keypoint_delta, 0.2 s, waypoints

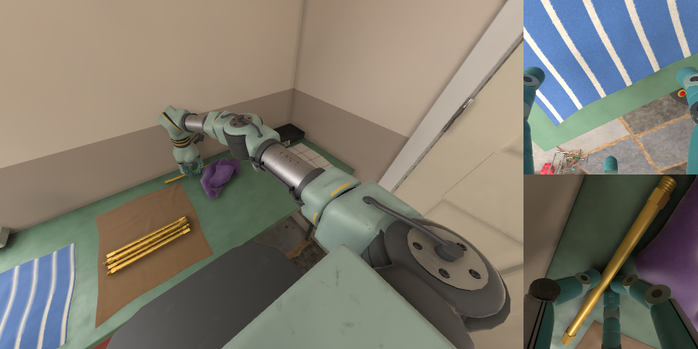R -283 506 522, -4 100 6, 57 7 -82, 9, tips 0 -21 148, 6 5 147, -6 5 146. L -548 471 -73, 0 100 0, 82 0 57, 142, tips 0 82 147, 71 -41 147, -71 -41 147. Base. Head -35 45. Camera 1262, 0 71 71, 100 0 0

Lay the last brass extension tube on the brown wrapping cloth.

R496497498505502491495500505t500508497i494495496m506495496 L500500500500500500500500500
